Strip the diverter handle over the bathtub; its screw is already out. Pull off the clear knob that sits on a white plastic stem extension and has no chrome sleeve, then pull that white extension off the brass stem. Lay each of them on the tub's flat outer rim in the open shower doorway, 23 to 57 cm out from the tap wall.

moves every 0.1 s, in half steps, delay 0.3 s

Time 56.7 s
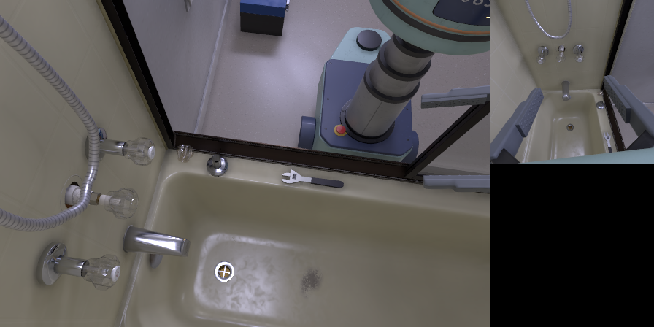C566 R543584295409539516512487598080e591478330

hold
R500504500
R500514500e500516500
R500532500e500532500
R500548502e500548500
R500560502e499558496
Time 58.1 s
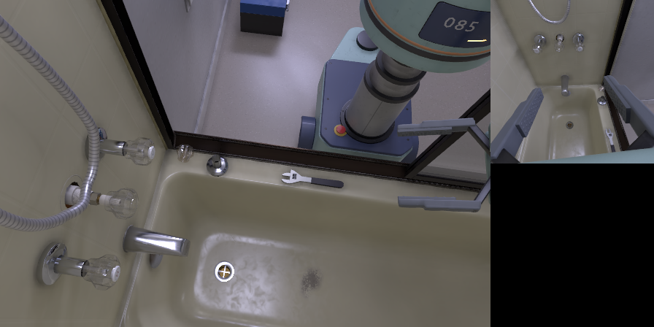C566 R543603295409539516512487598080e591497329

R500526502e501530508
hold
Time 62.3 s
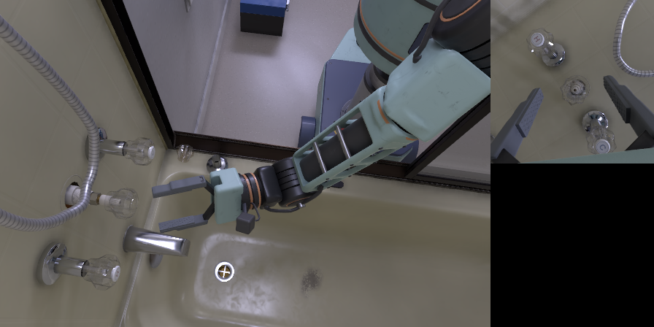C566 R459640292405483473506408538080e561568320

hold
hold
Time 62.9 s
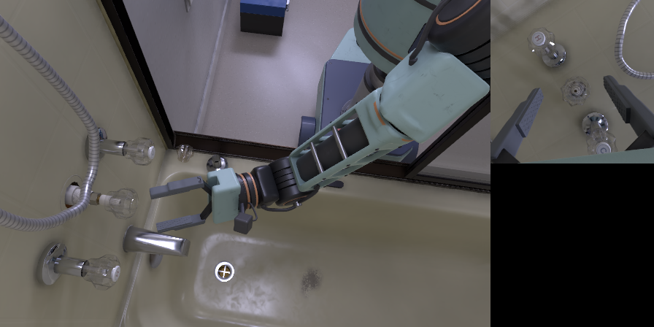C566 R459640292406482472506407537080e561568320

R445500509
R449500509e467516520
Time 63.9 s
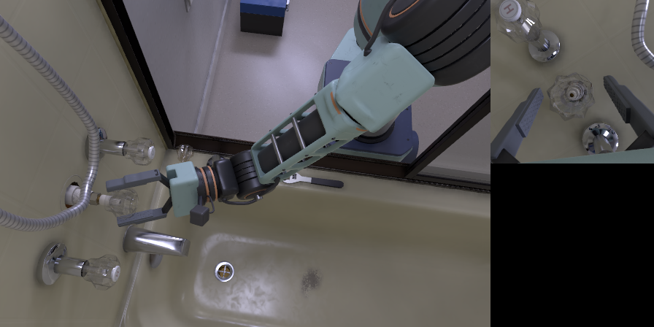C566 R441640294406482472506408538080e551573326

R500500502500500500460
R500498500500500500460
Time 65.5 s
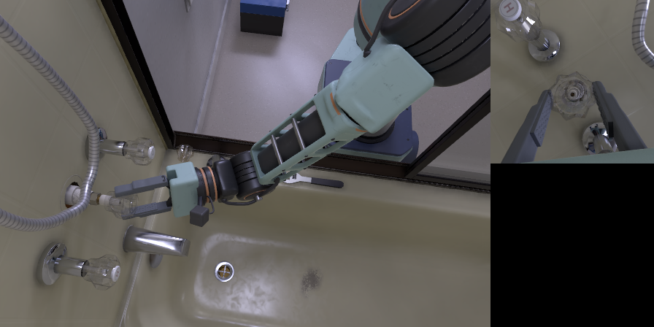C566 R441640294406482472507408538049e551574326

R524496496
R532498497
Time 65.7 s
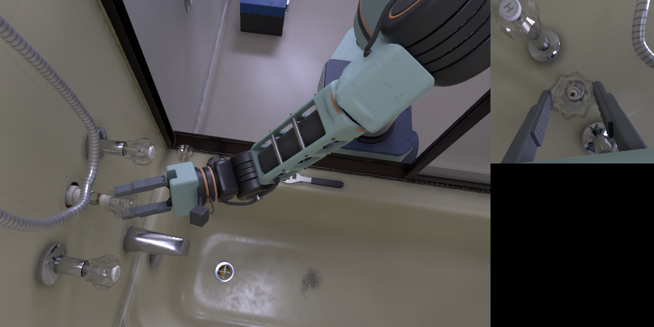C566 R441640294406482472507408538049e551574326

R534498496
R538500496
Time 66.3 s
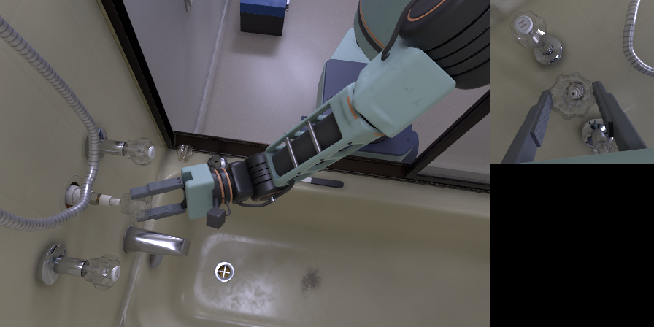C566 R449640293406482472506408538049e555572323

hold
hold
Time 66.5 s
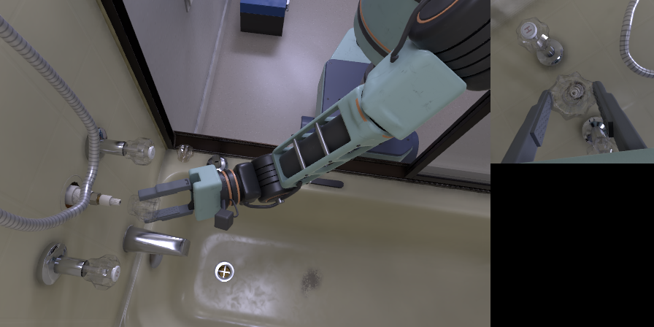C566 R452639292406482472507408538049e558570321

R529504503493504493500e506478497
R556510509487510484500
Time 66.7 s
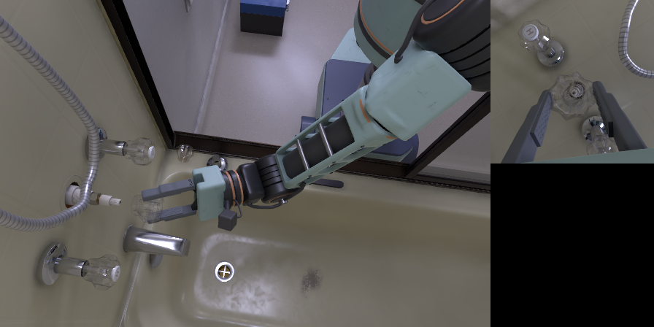C566 R452639293406482472507408538049e558570321

R581524521480516477500
R585538534477520471500
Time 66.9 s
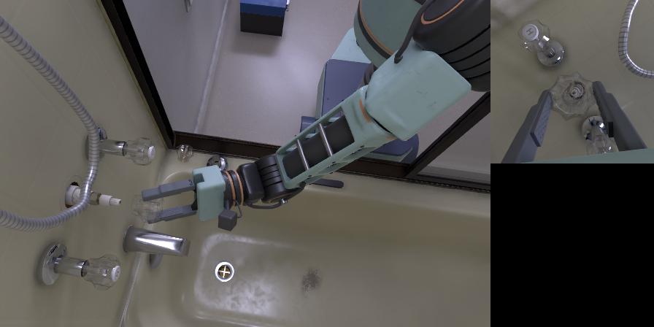C566 R453640293406482472506408539049e558570321

R579552547475522470500
R570556555472522468500
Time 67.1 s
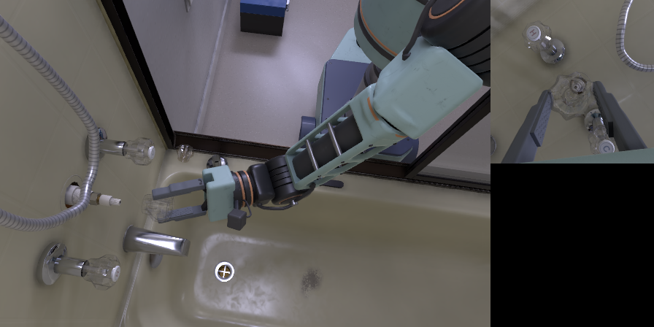C566 R460641294404487477502410544049e560565320

R561562561472522468500e487474508
R551562560472522468500
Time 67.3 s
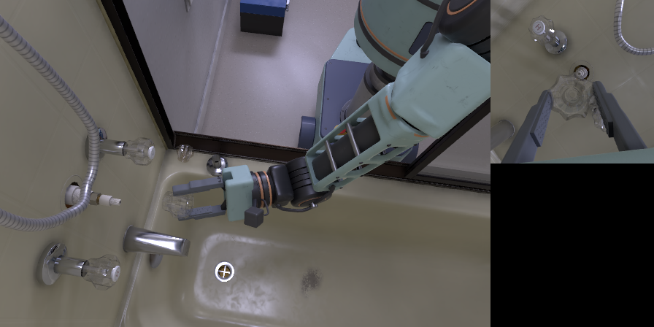C566 R466644296402493482498413549049e562564319

R545564561474522468500
R541562560474522466500
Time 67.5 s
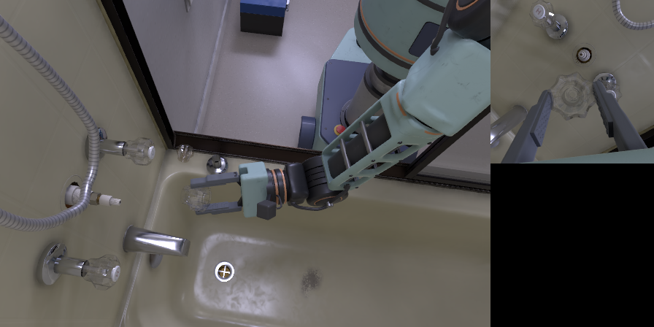C566 R472649301401501489493417556049e563561319

R539566560474522466500
R534566559472522466500
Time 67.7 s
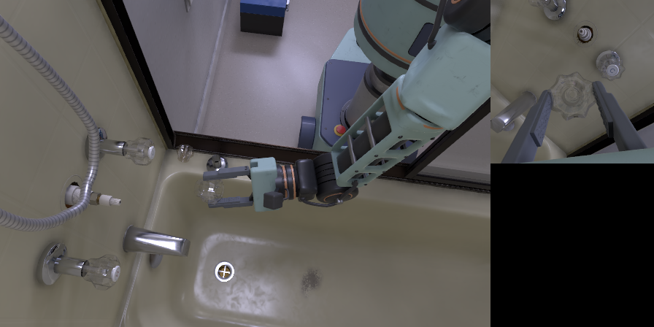C566 R476655307401510495489423563049e561559320

R532568557472522468500
R530568556472522468500e456492528
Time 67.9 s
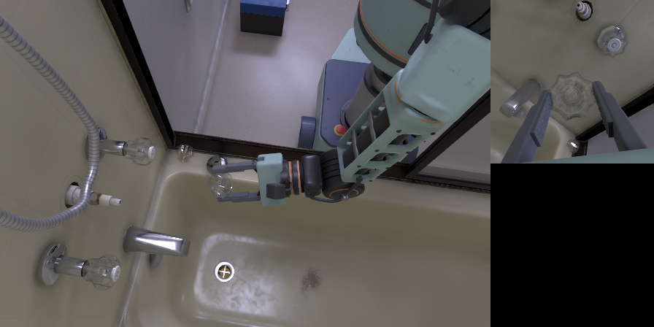C566 R481662313402522501486432572049e558557322

R530570556474522468500e449498533
R528572556474522466500
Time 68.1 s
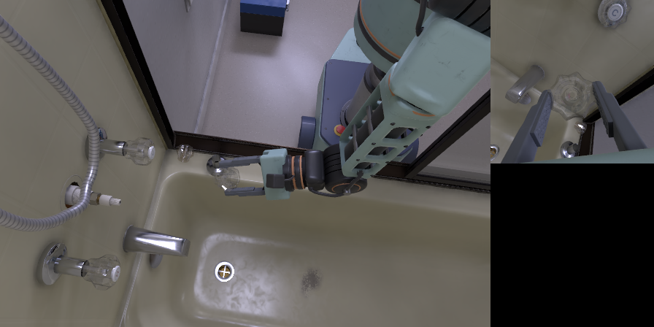C566 R483667317404529505485438577049e556556323

R526574556474522466500
R524576555472522466500
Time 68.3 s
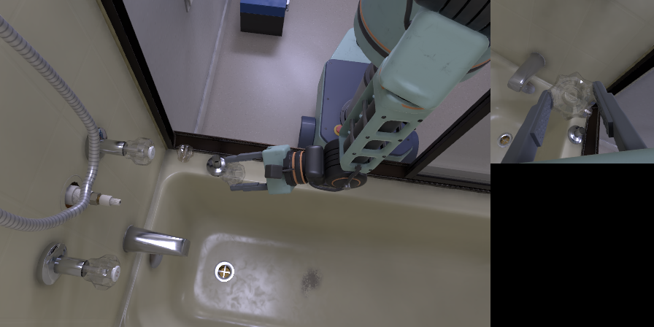C566 R486673322408539508484446583049e553556325

R524580555472522468500
R524582555472522468500
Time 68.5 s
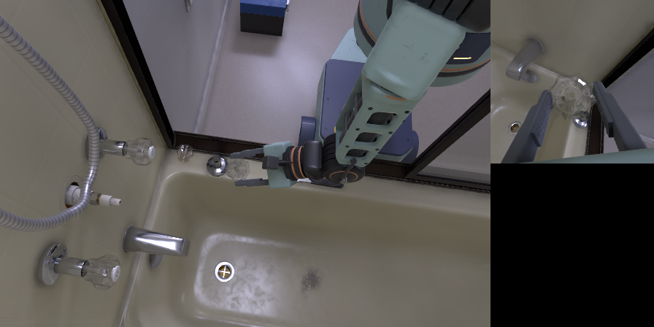C566 R488679327413548510485454588049e548556328

R523586553474522468500e435532558
R521590551474520466500
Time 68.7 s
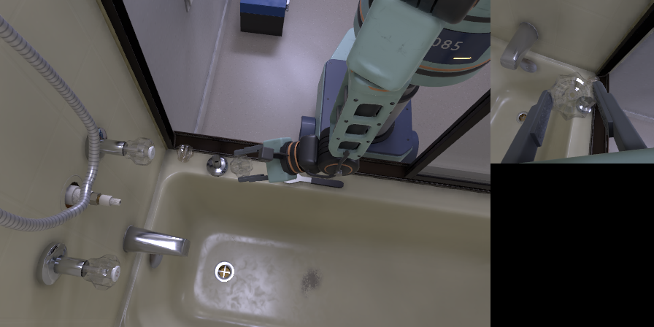C566 R490686331419558512487463592049e543557331

R519594550472520466500
R519600550472520466500
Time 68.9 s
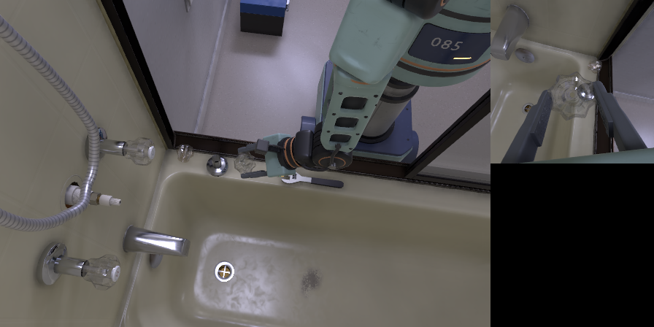C566 R492694336426566512490472596049e539559335

R518606548474522468500
R518610544475520470500
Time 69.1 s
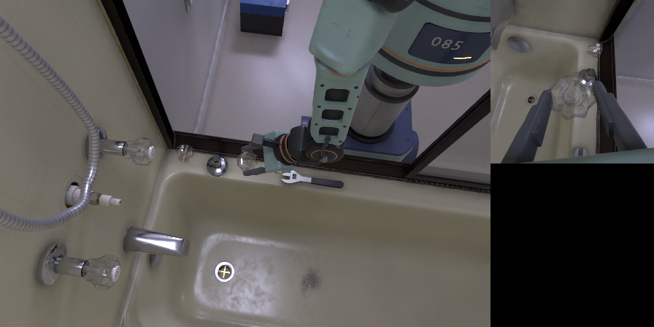C566 R494702340433574511494481598049e533562341

R514608536482514477500
R511600529487508486500
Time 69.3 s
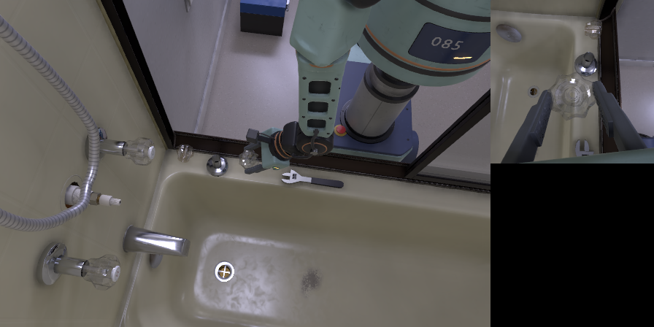C566 R496711345442581508499489599049e527566347

R509590519e496586533
R506580513e504578524
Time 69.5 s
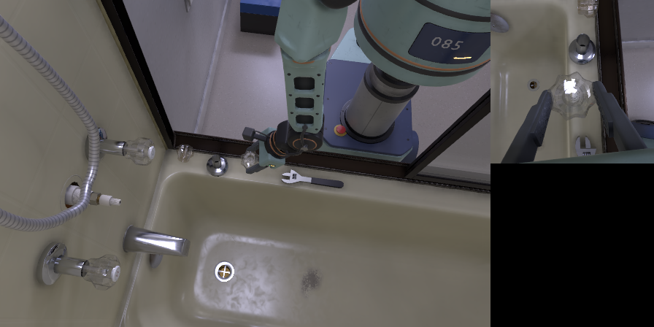C566 R497723349451587505506498600049e520577358

R504566510
R503554506
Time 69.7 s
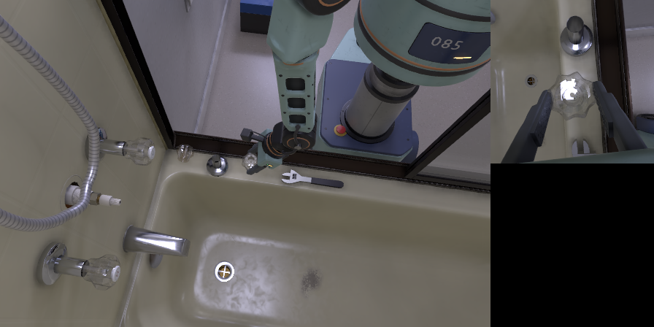C566 R498731351453588503507500600049e520584361

R503540504
R502530502
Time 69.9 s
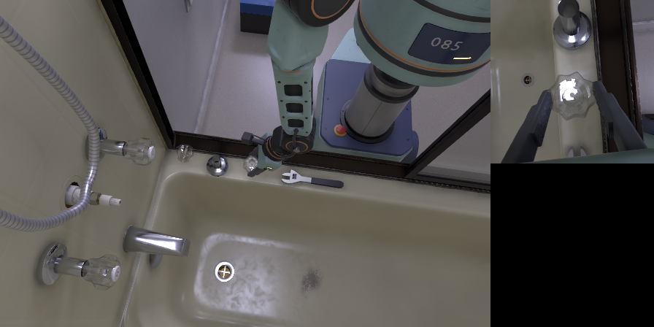C566 R498738352453588503507500600049e521591362

R500516500
hold
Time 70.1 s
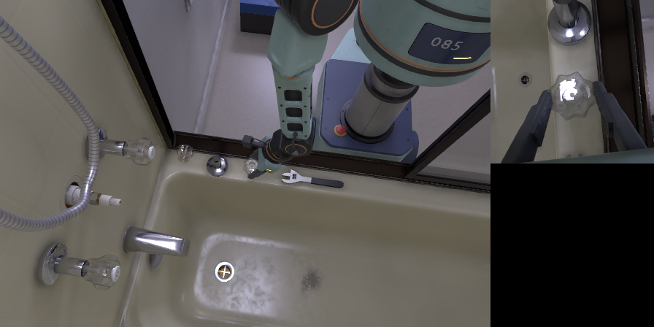C566 R499742353453588503507500600049e522595363

hold
hold
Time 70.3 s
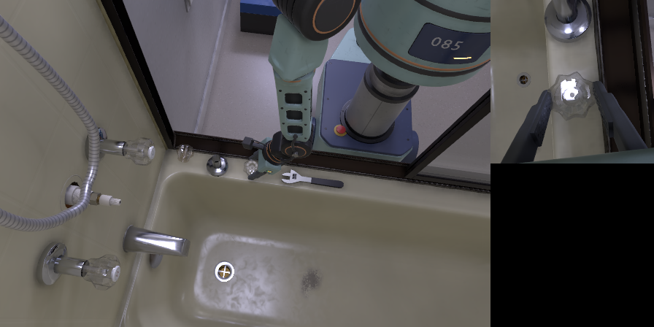C566 R499743353453588503507500600049e522596363

R500504500498500498510
R500502500
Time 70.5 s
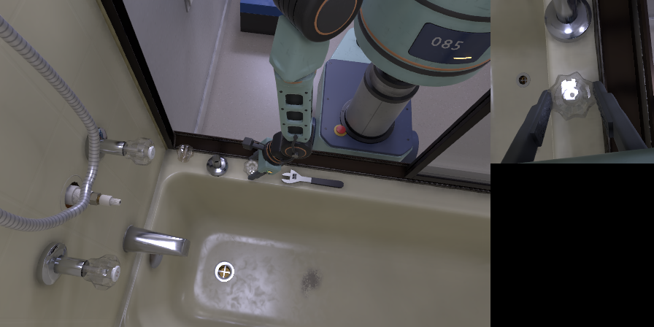C566 R499743352453588504507499600049e522596362

R500500500
hold
hold
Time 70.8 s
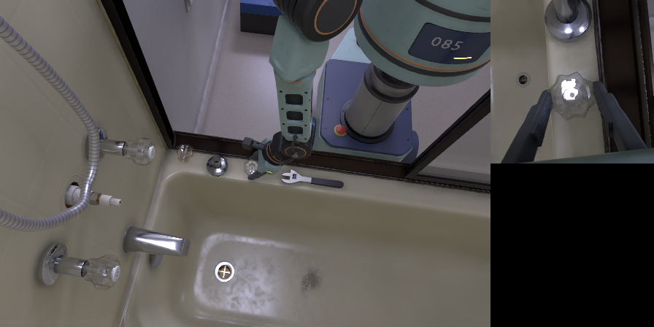C566 R499743352453588504507499600049e522596362

hold
hold
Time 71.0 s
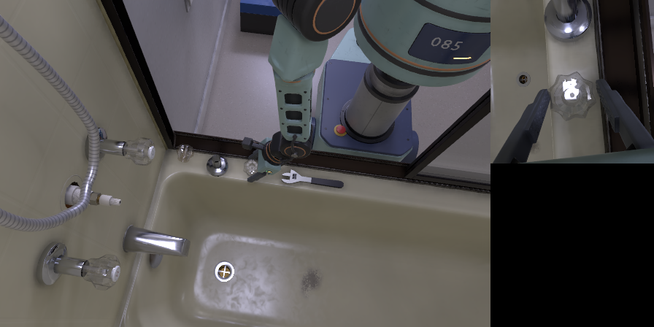C566 R499743352454589503507500600059e522596362

hold
R500474500
R500448498500500502500
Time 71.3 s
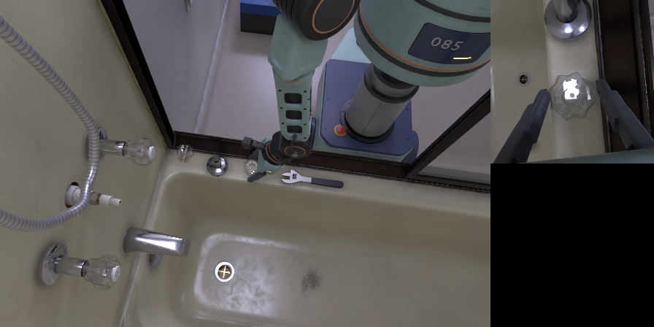C566 R499743352454589503507500600059e522596363

R493416493508496511500
R488398488515490518500
R482386481523484527500e528414428
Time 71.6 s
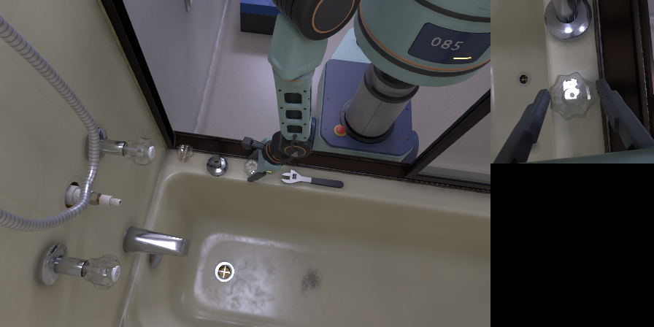C566 R499741352454589503507500600059e521592362

R479380473525482530495e538418425
R476384468528480532500
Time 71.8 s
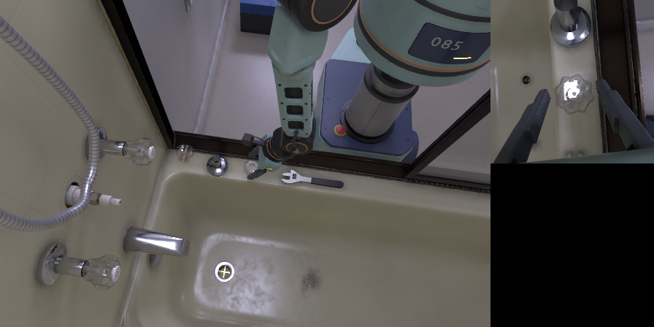C566 R498736352452588504506499600059e521589361

R473388462528480532491
R473392458528480534500
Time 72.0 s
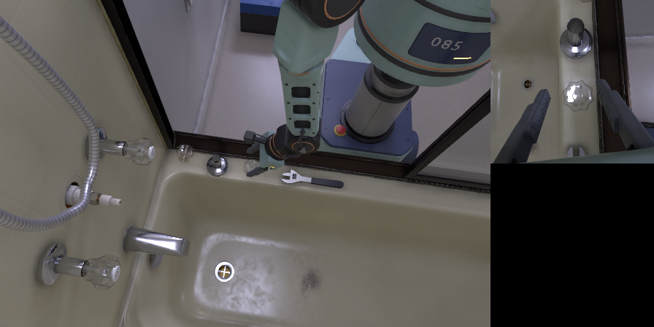C566 R497726351446584506502494600059e523581355

R470396456528480534496
R470402452528480534500e557460444
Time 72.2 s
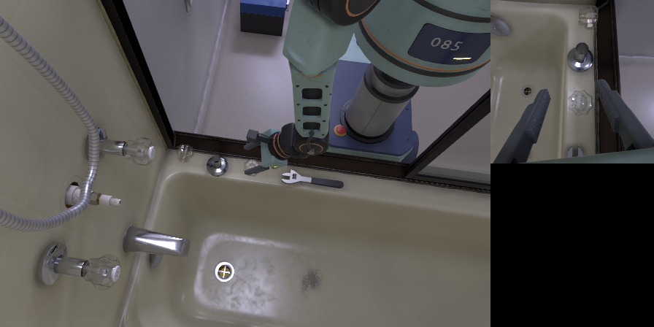C566 R494713347436576510496483599056e529572345

R467406449528480532496e553466452
R467410447526482532500e551474457
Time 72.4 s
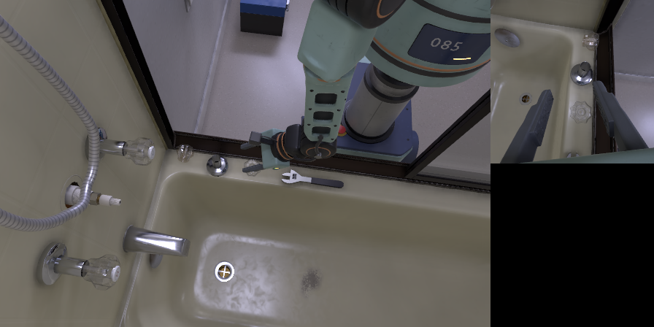C566 R492706344430570512493477597050e531569342

R466412445526480532496e552480459
R466412443526480534500e552486461
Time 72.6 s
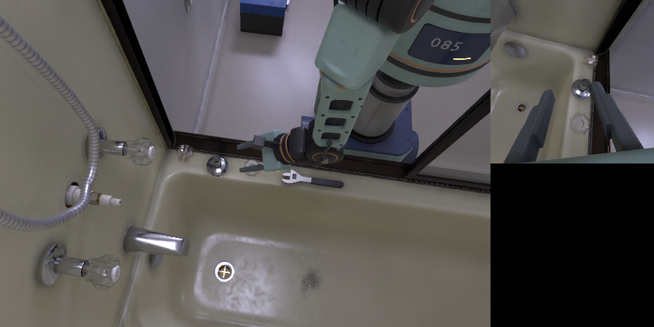C566 R489695339421560513489466593042e539564335

R464414441528480534497e549488465
R463418439528480534500e544496470
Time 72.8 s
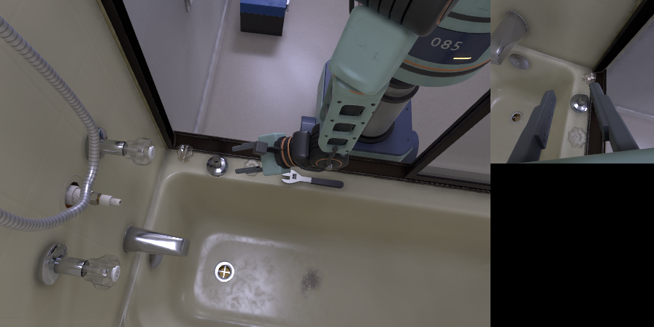C566 R486688335415551512487457589038e543562331

R461418438528480532500
R459420436526480532500
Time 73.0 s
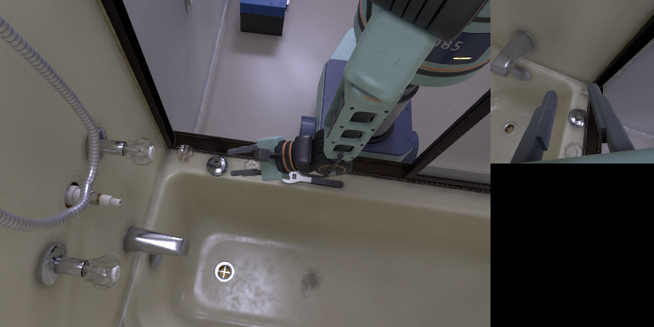C566 R484682331411544511486451586037e546561329

R456420432526480532500
R454422433526480534500
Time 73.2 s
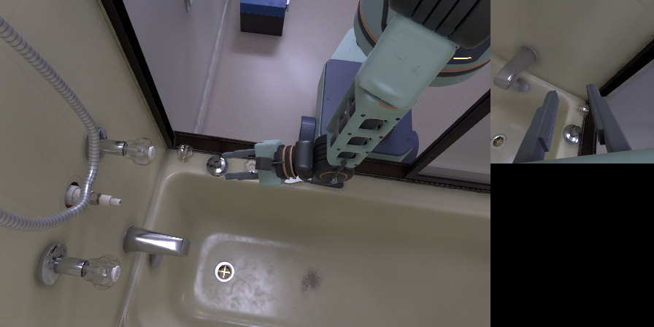C566 R480673324406532508487440579034e551560325

R452424431526480534500
R445424430526480532500e516518489
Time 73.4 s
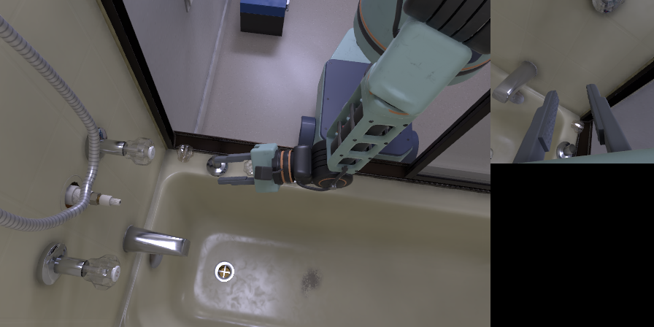C566 R477668320403525506488434575034e553560324

R439428429528480532500e509518494
R434432432525480530500e500520500
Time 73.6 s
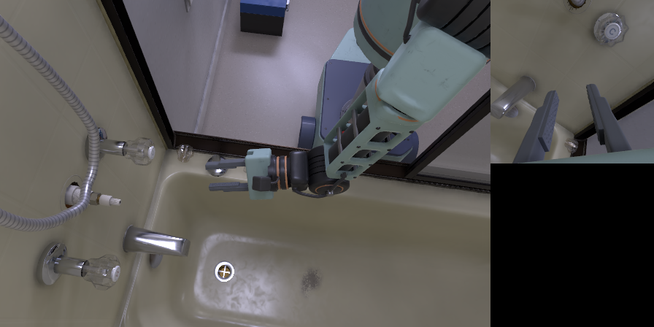C566 R472659313401512500491426567034e557561322

R430438437525482528500e492528501
R429452451520484525500
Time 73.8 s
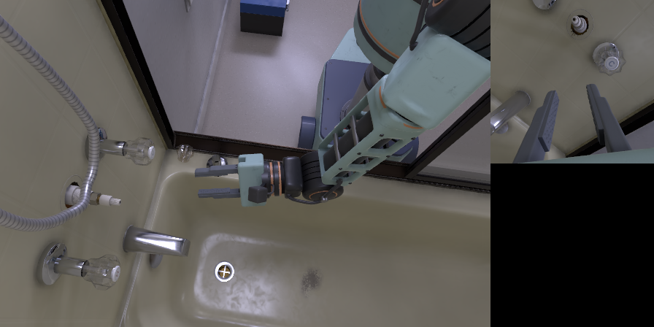C566 R468654308400505496494422562034e558562321

R429460463518486521500
R434474479513488516500
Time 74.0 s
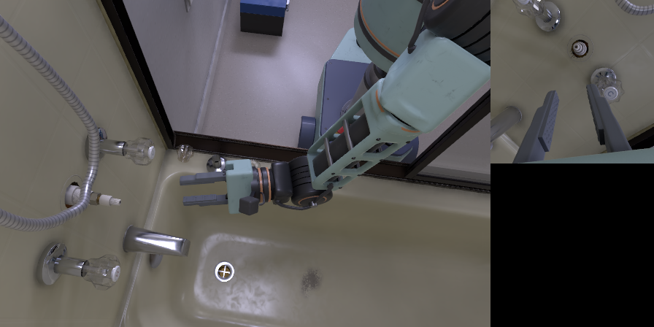C566 R461647300401494489499415553034e558565321

R444486491510492510500
R463494498
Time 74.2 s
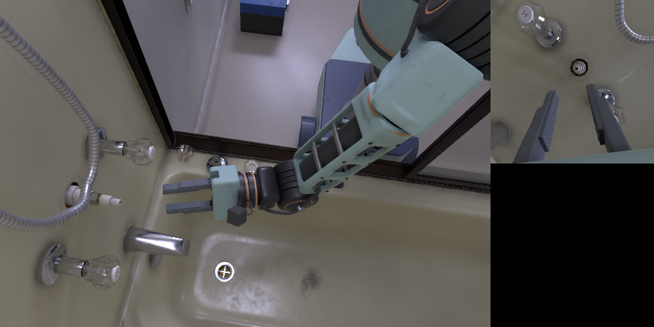C566 R456643297402489485502413549034e557566322

R482498501
hold
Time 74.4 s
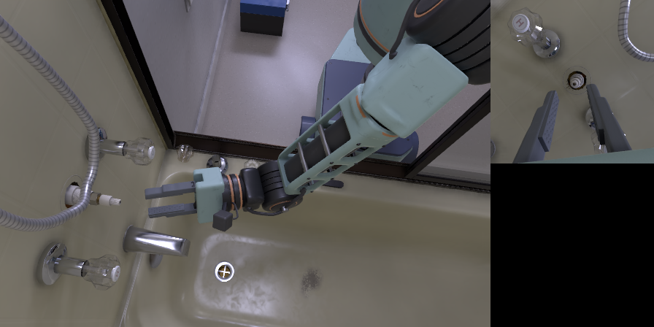C566 R450641294403484481506411545034e555570323

hold
hold
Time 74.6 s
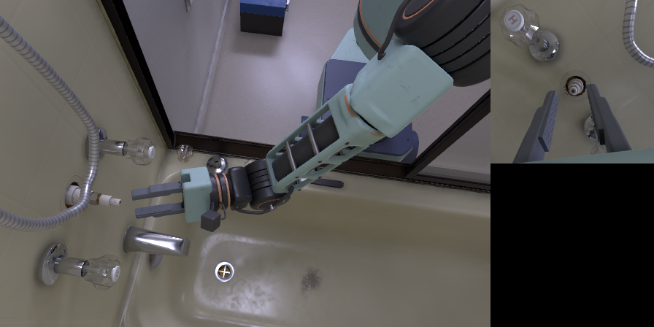C566 R446640294404483479507410543034e554572324

R480498503
R461500507
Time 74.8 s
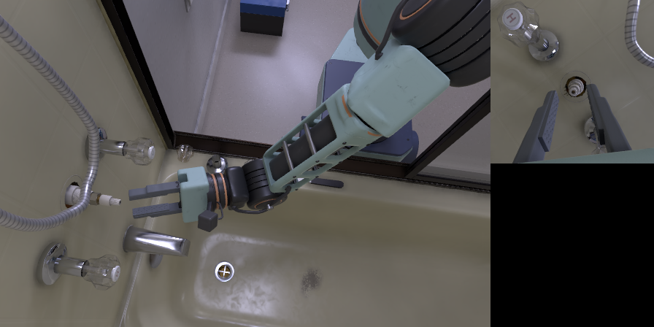C566 R445640294404483479507410543034e553572324

R447500511
R449502511e466518524
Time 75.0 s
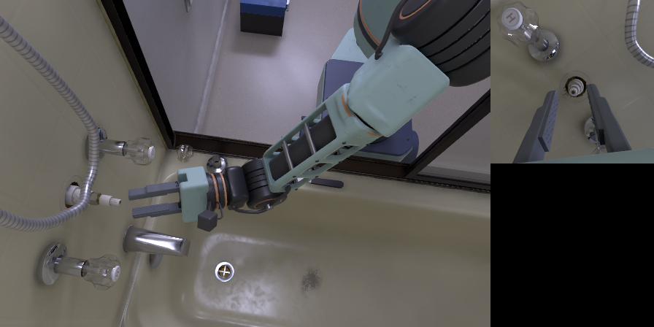C566 R445640294404483479507410543034e553572324

R459500507
R469498507
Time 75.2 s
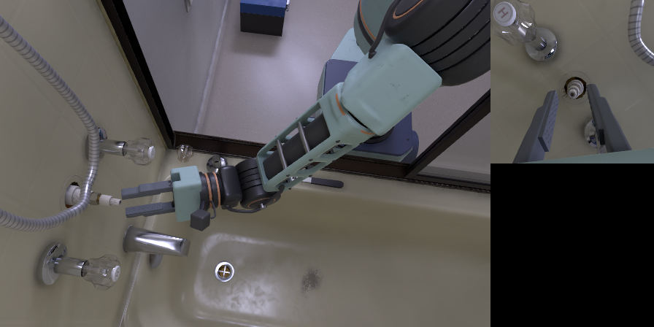C566 R440640295404483479507410543034e551574326

R482498503
hold
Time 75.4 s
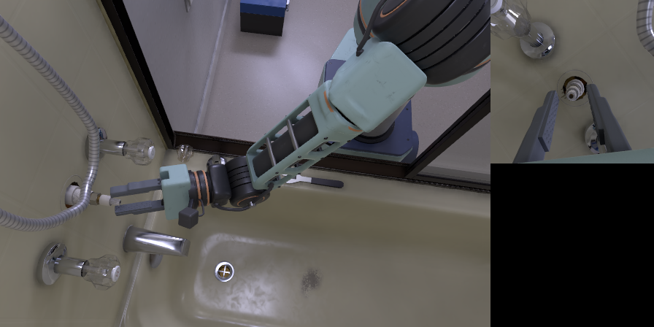C566 R436640296404483479507410543034e548575328

hold
R500500500500500500466
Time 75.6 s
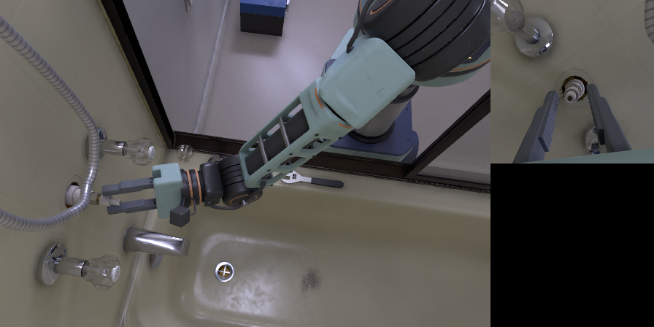C566 R434640296404483479507410543034e547576329

hold
hold
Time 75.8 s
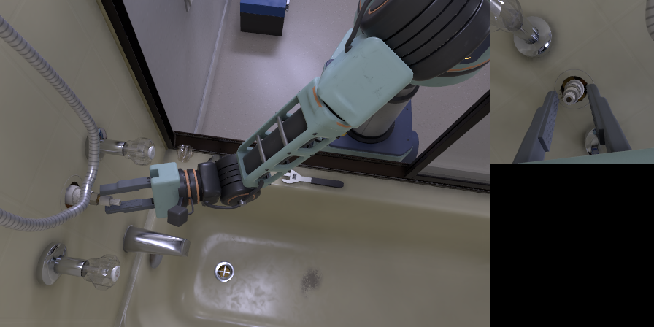C566 R434640296404483479507410543034e547576329

hold
hold
R500498502
